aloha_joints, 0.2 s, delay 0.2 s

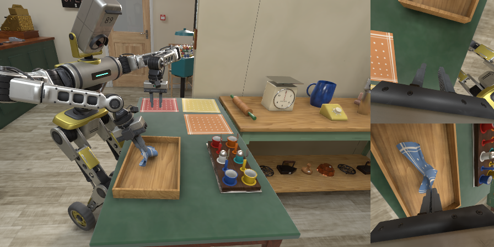R joints 116 52 -123 111 -94 50 -57, 496 -193 92, 40 21 -89, 79 41 45, 2. L joints 107 35 -94 117 105 -89 18, 360 98 143, 0 0 -100, -89 -45 0, 31. Torso joints 287. Base. Camera 909 -700 543, -38 80 -46, 89 45 4
[1.860, 0.617, -1.642, 2.034, 1.824, -1.555, 0.307, 0.28, 2.028, 0.904, -2.154, 1.943, -1.640, 0.867, -0.992, 0.02, 0.287, 0.000, 0.000, 0.000]

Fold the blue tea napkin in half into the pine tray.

[1.859, 0.617, -1.643, 2.035, 1.823, -1.554, 0.307, 0.28, 1.977, 0.974, -2.174, 1.927, -1.707, 0.794, -1.035, 0.00, 0.288, 0.000, 0.000, 0.000]
